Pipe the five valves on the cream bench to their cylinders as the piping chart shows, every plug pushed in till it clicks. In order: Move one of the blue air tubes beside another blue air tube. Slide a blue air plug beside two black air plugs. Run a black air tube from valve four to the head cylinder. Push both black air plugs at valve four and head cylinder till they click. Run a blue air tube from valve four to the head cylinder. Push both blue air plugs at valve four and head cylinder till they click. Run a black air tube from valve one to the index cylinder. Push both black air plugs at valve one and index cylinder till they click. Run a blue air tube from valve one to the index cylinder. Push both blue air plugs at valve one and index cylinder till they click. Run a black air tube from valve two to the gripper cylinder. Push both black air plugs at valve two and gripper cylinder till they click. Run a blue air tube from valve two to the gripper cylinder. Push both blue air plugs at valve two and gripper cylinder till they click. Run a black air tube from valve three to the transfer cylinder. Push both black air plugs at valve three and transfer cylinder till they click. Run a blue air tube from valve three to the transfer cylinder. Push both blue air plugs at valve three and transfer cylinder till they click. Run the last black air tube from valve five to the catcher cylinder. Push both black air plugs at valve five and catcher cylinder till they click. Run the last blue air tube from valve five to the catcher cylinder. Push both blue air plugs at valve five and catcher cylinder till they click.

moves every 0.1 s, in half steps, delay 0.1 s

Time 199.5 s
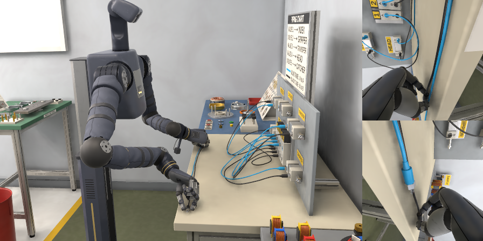C515 R499650522497564423599491489002t512535625i515561627m507544574r490540566l478540560e432592502 L521650678522564574403508522004t512467624i515439626m506457574r490460566l478460559e452621721

Rt503502499i501493499 Lt503494500i501509499
Rt504507498i502490497 L499512502501500503500t503494500i501510499
Rt504512496i503485494m500500497r500500497l501500498 Lt504494498i502510497
Rt504516495i503481493 Lt504487496i503517494m500500497r500500497l501500498
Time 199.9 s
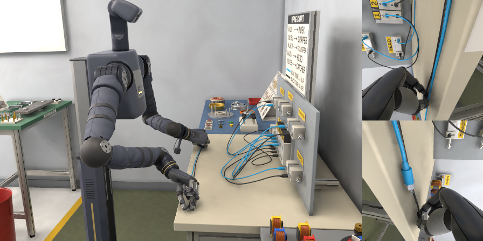C515 R499650522497564423599491489000t512537624i515561627m507544574r490540566l478540560e431592502 L521650678522563574403508522000t512464625i515441627m506457574r490460566l478460559e452621721

Rm500500497r500500497l501500497 Lt505481494i504522492
Rt503513495m500500497r500500497 Lm500500497r500500497l501500497
R497506501m500500497l501500498 L496506500m500500497r500500497
R496498502t503513496m500500497r500500497l500500498 L495500497m500500497r500500497l500500498
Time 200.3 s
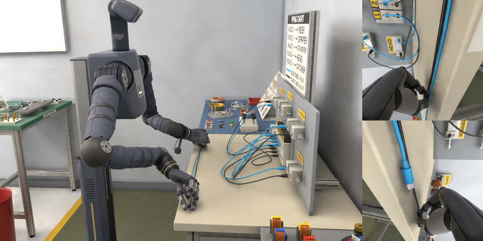C515 R499650522497564423599491489000t513539624i515560627m507544570r490540562l479540556e431592502 L521650679523563574403509522000t511465625i518445627m506457571r490460563l479460556e452621721

R499486506 L494488494m500500497r500500497l500500498
R500470507m500500497r500501497l500500498 L495474492
R500462507t503511497i502488496m500500497l500501498 L497464493t506481494i500514494m500500497r500500497l500499498
R500464507t502507498i501492497m500500497r500501498l500501498 L498466492t507485496i499509497m500500497l500499498e492508483
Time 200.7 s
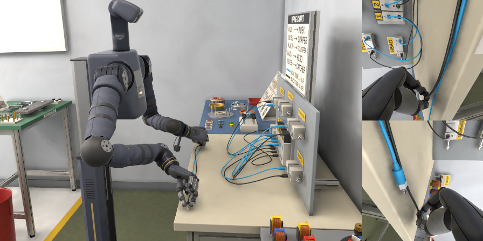C515 R499646524496564423599492489000t513537625i516558626m507544566r490540559l479540554e432591501 L520646677522564574403507522000t509467625i519448626m506457568r490460560l479460554e453621720

R501474506t502508497m500501498r500501499 L498474492t507487497i499508497m500500497r500499498e484512481
R501486503r500502499l500501499 L498488496t506489498m500499498l500499499e488508488
Rr500501500 L500496500t504489497i501511496m500499500r499498500
Rm500500501 Lt503487497
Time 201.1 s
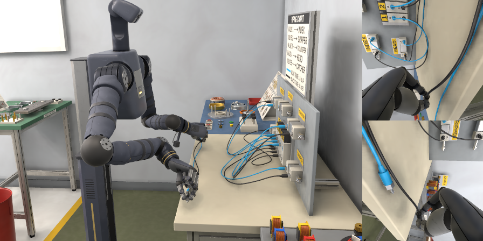C515 R499641525496564423599492489001t513536624i516558626m507545564r490542557l478541552e432590500 L520641676522564574403507522002t511468626i517447626m506456564r491459558l478459552e451623717

Lt502485496
hold
L500502500
L507518504
